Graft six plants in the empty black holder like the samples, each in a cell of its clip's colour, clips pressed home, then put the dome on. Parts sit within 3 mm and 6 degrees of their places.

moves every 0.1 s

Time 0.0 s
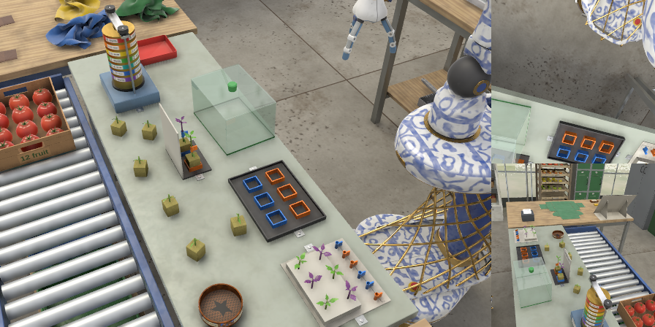C545 R585697570500600499525499403142t500418647i571541647m429541647e660618547

hold
B501498501
B505492502
B510485504
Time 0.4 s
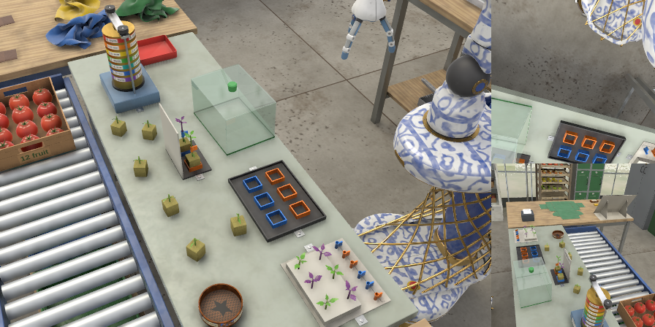C545 R583697571500600499525499403142t500418647i571541647m429541647e659618548

B515477507
B519470509
B523463511
B527457513
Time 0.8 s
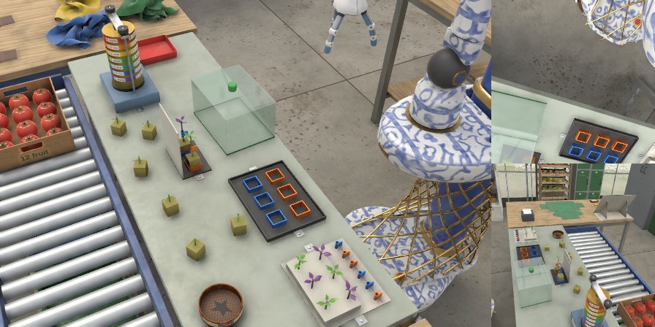C545 R571697580500600499528499404142t500418647i571541647m429541647e649618557

B530452515
B533448516
B535444517
B538441517
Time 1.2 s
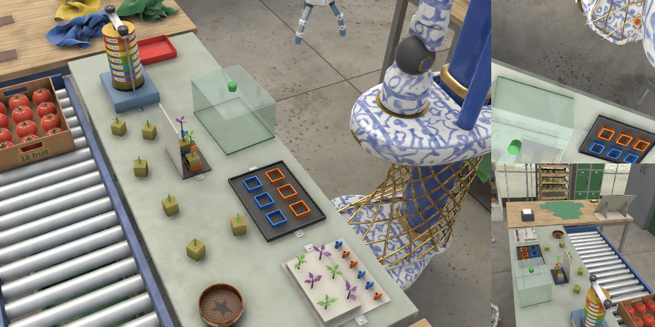C545 R549697594500600499533499405142t500418647i571541647m429541647e629618574

B538440518
B539440518
B538441518
B537442517
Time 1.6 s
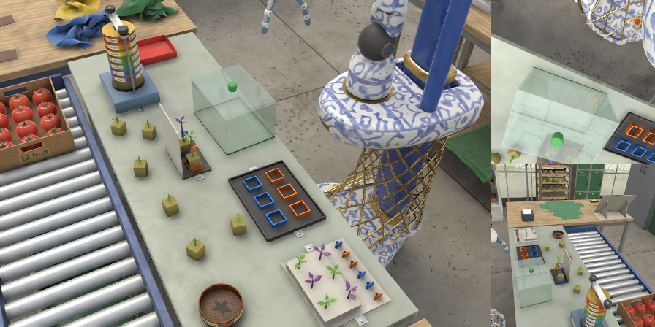C545 R524697608500600499537499407142t500418647i571541647m429541647e605618593

B535444517
B533448516
B530453514
B527458512
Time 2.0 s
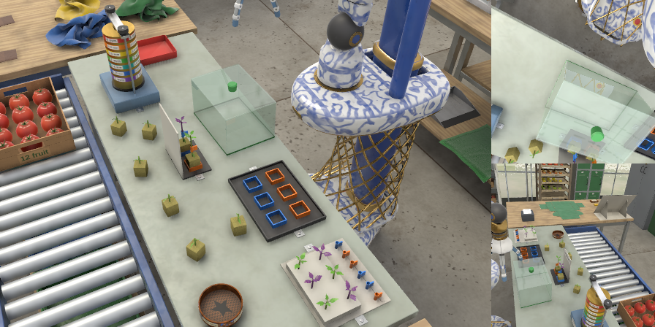C545 R503697619500600499542499409142t500418647i571541647m429541647e583618608

B523464511
B519470509
B514478507
B509485504
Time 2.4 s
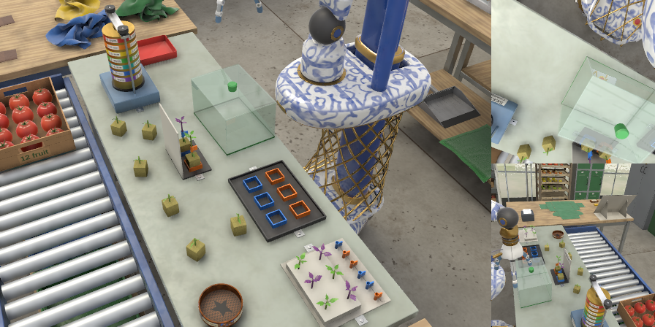C545 R491697625500600499544499410142t500418647i571541647m429541647e570618616

hold
hold
hold
hold
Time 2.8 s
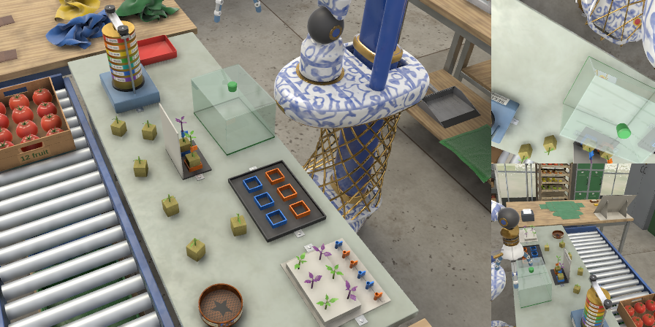C545 R490697625500600499544499410142t500418647i571541647m429541647e569618617

hold
R485500490500499501500t500504500i496498500m504498500
R469501479500498501500t500510500i492495500m508495500
R458503472499497501500t500512500i490494500m510494500
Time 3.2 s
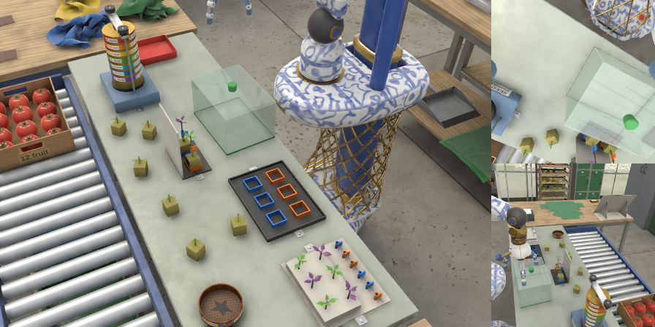C545 R482697620500600499546499411133t500425647i565537647m436537647e563618614

R455505470499497502500t500510500i491495500m509495500
R455506471499498503500t500507500i491495500m509495500
R455507470499498503500t500505500i491495500m509495500
R456509470499497502500t500505500i491495500m509495500
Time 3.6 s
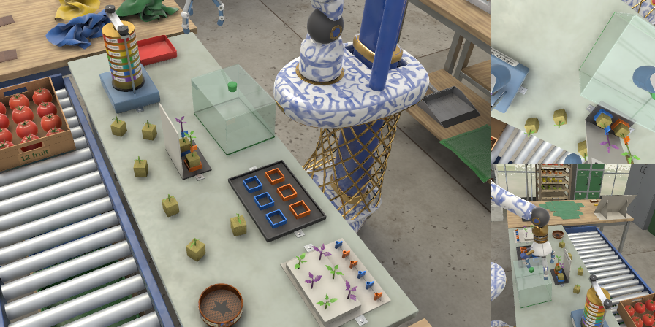C545 R462699607497600498549500413109t500435647i553531647m447531647e545619603

R456511470499497502500t500506500i491495500m509495500
R456513471499498503500t500507500i491495500m509495500
R456514471499498503500t500508500i491495500m509495500
R457516472499497503500t500508500i490494500m510494500
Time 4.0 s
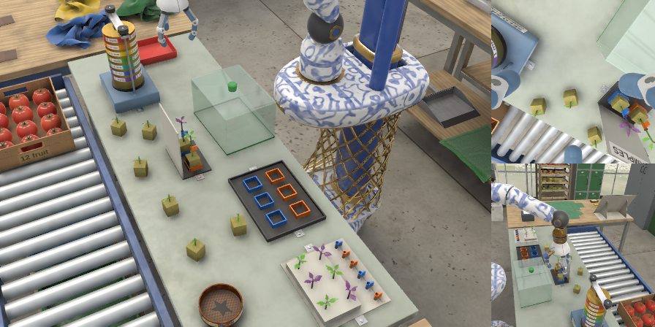C545 R444705595495600497552500415087t500444647i543525647m457525647e528625593

R457518472499497503500t500508500i490494500m510494500
R458520473499498503500t500508500i496497500m504497500e465525482
R459522473499498503500t500508500i496497500m504497500e465528483
R460525474499497503500t500511500e466530486
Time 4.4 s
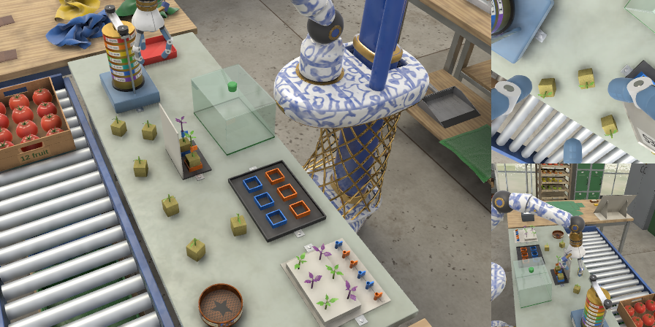C545 R426714584493600497555501417069t500454647i536520647m464520647e512636585

R461528475t500508499i487493497m513493497
R464531476499498502500t500501499i498500499m502500499
R465534477499497503500t500504499i498499499m502499499
R468537479498497503500t500501500i505503501m495503501
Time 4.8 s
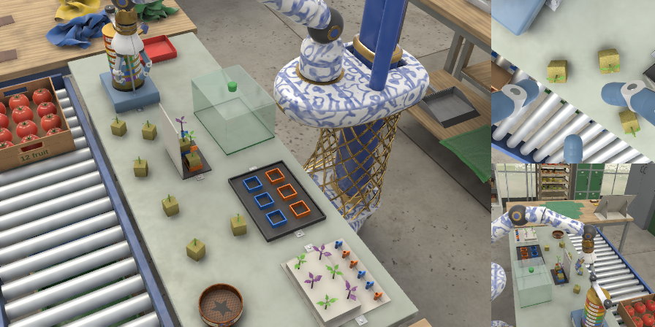C545 R410727574490599496558502419058t500460646i531518646m469518646e498652581

R471541481499498503500
R475545484499498503500
R480547487499498503500
R488543492499497503500
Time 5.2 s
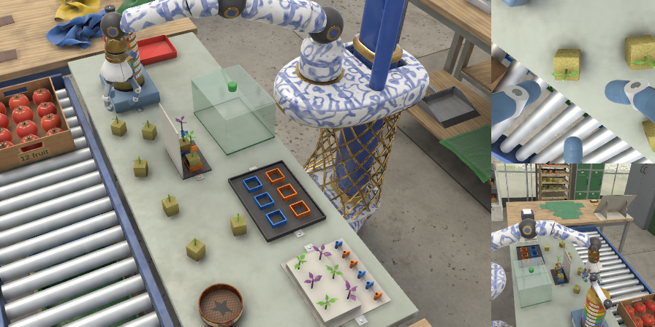C545 R401746568488599494561503421062t500461646i534519647m466519647e488668580

R493536496
R497521499499499502500
hold
hold
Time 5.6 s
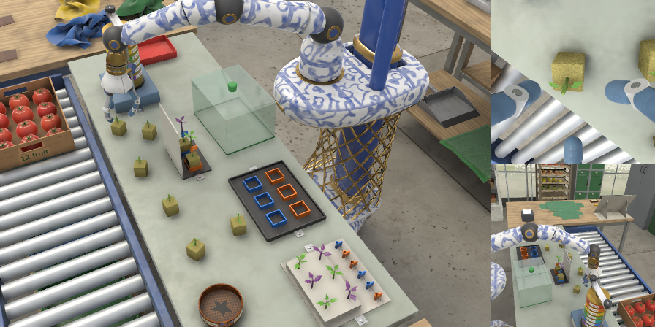C545 R399754567486599493562504422062t500461646i534520647m466519647e486673579

hold
R496512504
R493524508500501500500
R494529507
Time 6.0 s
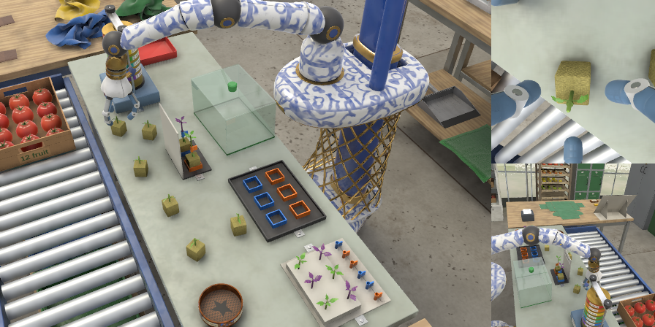C545 R397760569486599494562503421062t500461646i534520647m466519647e485676580

R498526502t500502500i498499500m502499500e494517498
R500521500t500504500i496498500m504498500e496513497
R500515500t500504500e498508498
R500508500t500504500i496497500m504497500
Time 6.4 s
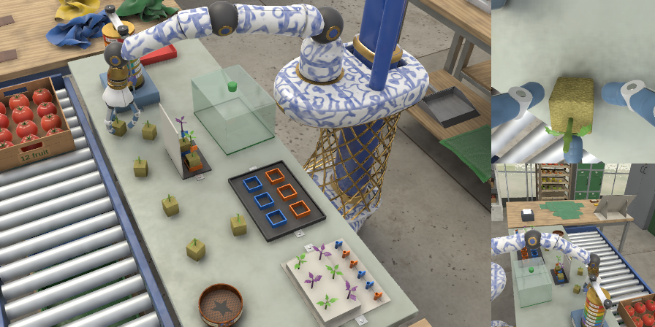C545 R397768569486599494562503421054t500465646i530518646m470518647e483682580

R500502500t500504500i496498500m504498500
Rt500501500i498499500m502499500
Rt500504499i494497498m506497498
Rt500504500i496498500m504498500
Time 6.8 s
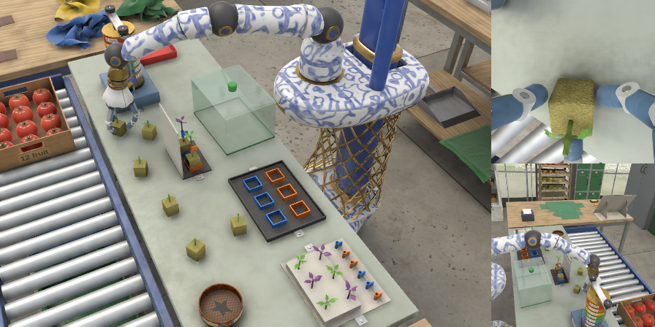C545 R397768569486599494561504421045t500468646i526515646m474515646e483682580

Rt500509500
Rt500503501i498498501m502498501
Rt500498500i501500500m503498500
Rm504498500
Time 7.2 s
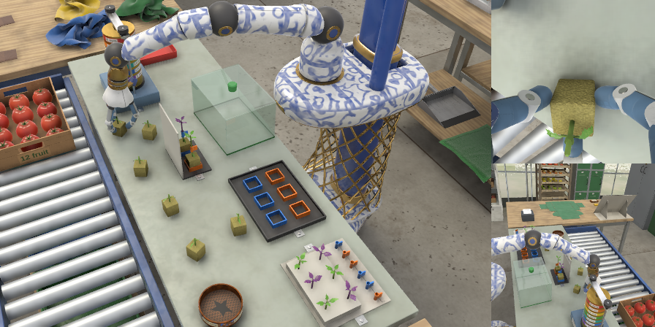C545 R397768569486599494561504421041t500470647i525515647m477513647e483682580

Rt500505499i497498499m502499499
Rt500509498i492495497m506497497
hold
Rm505497498
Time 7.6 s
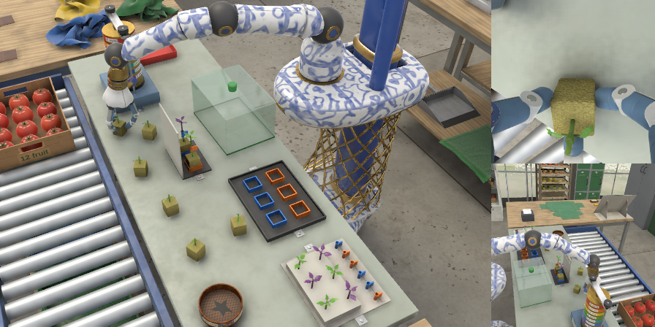C545 R397768569486599494561504421036t500473646i523514646m479513645e483682580

Rt500503499i496496499m502498499
hold
Ri496497499
R501496500
R503480500499502500500
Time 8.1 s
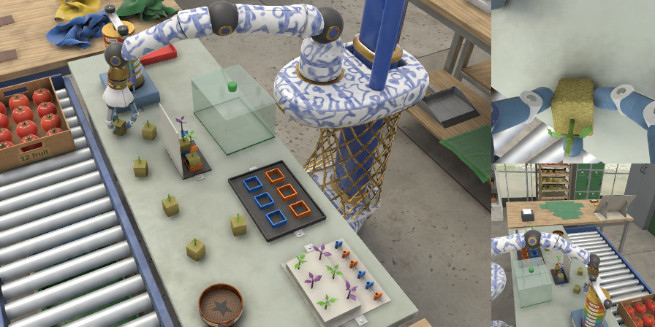C545 R397767569486599493561503421036t500473646i523514646m479512645e483682580

R508462499499504500500
R517452498499505501500
R526451496500505501500
R534455496500505500500t500504499i495498498m504498499
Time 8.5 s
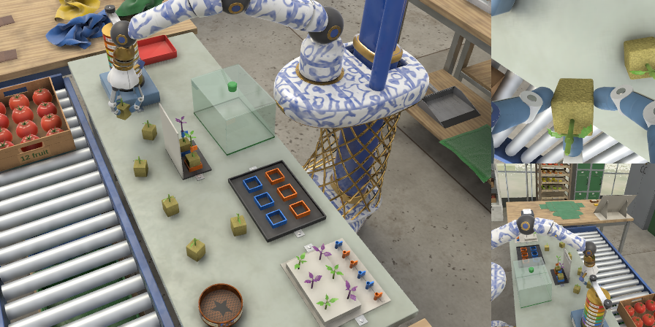C545 R406748568484598493555503417036t500473646i523514646m479512645e491664578

R540460496499505500500t500505499i494497498m505498499e537451491
R545464495499506500500
R548468493500506500500
R550472492500506500500
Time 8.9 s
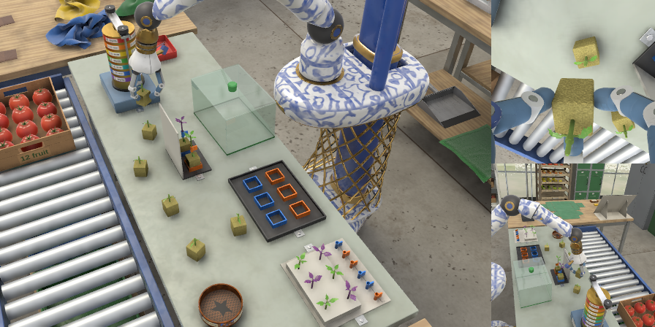C545 R425734565482598493548503412035t500474646i522514646m479513646e509644575

R551476491499505500500i494497498m505497498
R553478490499505500500
R553481488500506499500
R553484486500506499500
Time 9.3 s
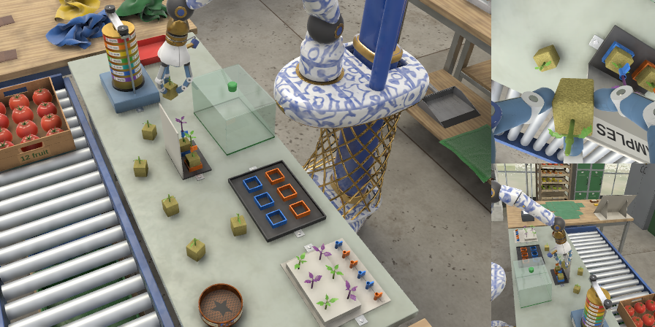C545 R447725560480598493541502409035t500475646i522514646m479512646e528629578

R553486484500505500500
R553488481500505500500
R553490479499506500500
R552493476499506500500
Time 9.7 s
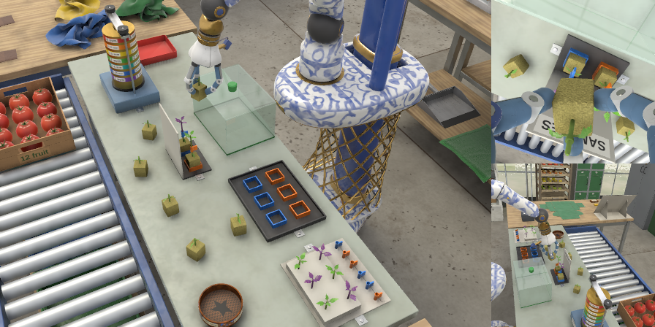C545 R469721552479597493533501406035t500475646i522514646m479512646e545622586

R552495474499506500500
R550497471499505500500m506498498
R549500469499505500500
R547502467499506500500
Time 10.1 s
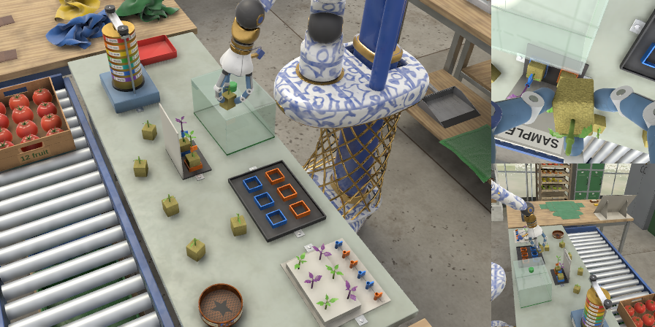C545 R490720540477597494526500403034t500475646i522514646m479513646e553619593

R545504465499506500500
R544507463499505500500
R542509461499505500500
R540510460499505500500e512506473
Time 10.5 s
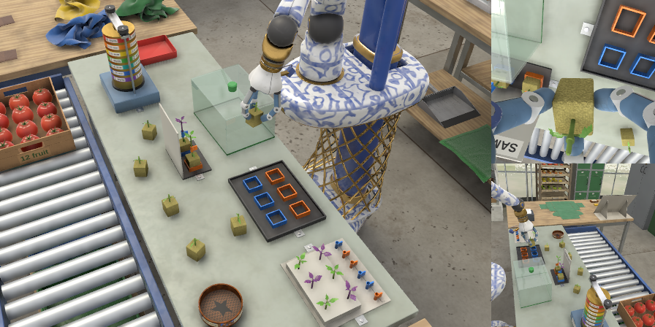C545 R508723524475597495518500402034t500475646i522514646m480513646e557620588

R538512459498506500500
R537515459498506500500
R535518459498505500500
R533522459498505501500
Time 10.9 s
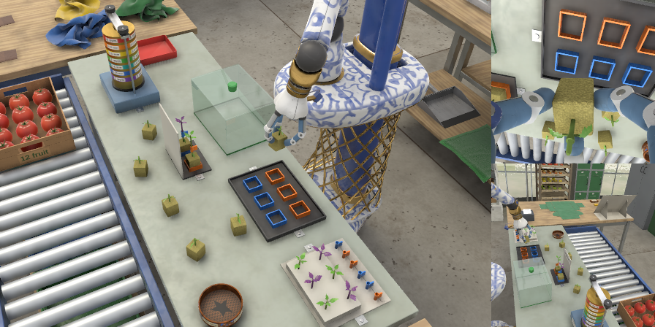C545 R523730506474597496509498400034t500475646i522514646m480513646e563624574

R532525459498505501500
R530528460498505500500
R527532463498505500500
R524538467498505500500
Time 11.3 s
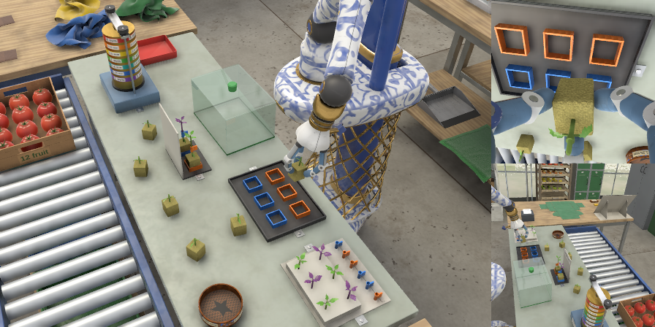C545 R535743490473596497501497400034t500475646i522514646m480513646e570634557

R520543472499505501500e518533464
R513542480498505501500e515531470
R507537489498505500500e510525478
R501522497e504513489
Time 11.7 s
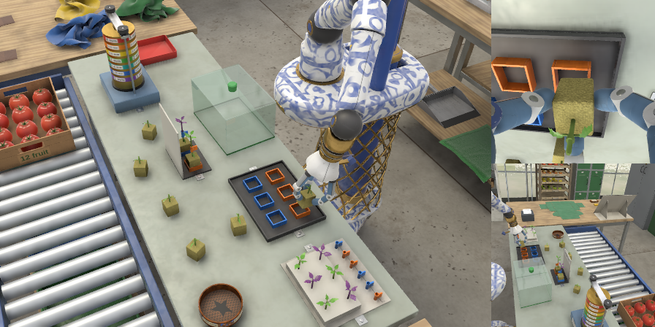C545 R541759482472596498493496400034t500475646i522514646m480513646e576647544

R500508499499501500500e501504496
R500500500t500503499i495498499m504498499
Rt500502499i497499499m503499499
hold
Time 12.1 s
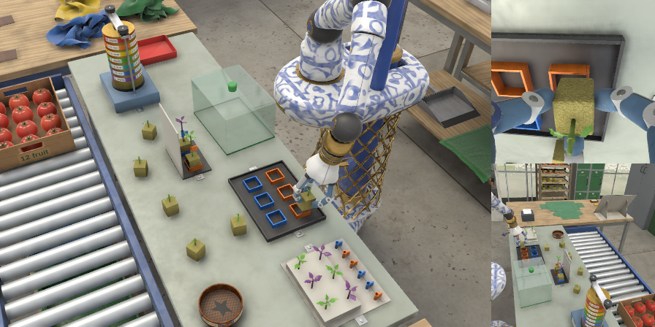C545 R541760482471596498493495400035t500475646i522515646m480513646e576648543

hold
R499499500
Rm503498499
hold
hold
